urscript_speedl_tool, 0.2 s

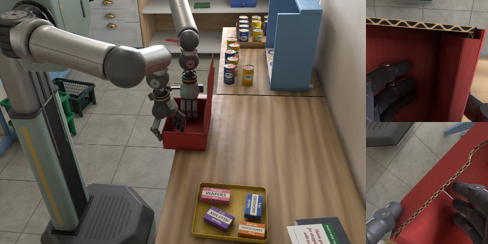R -91 787 1043, 9 99 6, 77 -11 63, 65, tips 0 -42 145, 23 40 146, 0 40 147, -23 41 147. L -10 823 1211, -1 100 -3, 15 3 99, 34, tips 0 29 145, 23 -28 145, 0 -23 145, -23 -23 145. Base. Camera 1642, -3 58 81, 100 5 0

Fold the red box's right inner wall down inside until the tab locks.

speedl(in_tool([-0.030, -0.040, 0.036, 0.31, 0.02, 0.02]), a=5) # right
rq_move(128) # right
set_thumb([0.000, 0.006, -0.001]) # right
set_index([0.000, 0.000, 0.000]) # right
set_middle([0.000, 0.000, 0.000]) # right
set_ring([0.000, 0.000, 0.000]) # right
speedl(in_tool([0.000, 0.000, 0.000, 0.00, 0.00, 0.00]), a=5) # left
rq_move(216) # left
set_thumb([0.000, 0.000, 0.000]) # left
set_index([0.000, 0.000, 0.000]) # left
set_middle([0.000, 0.000, 0.000]) # left
set_ring([0.000, 0.000, 0.000]) # left
set_base([0.000, 0.000, 0.00])
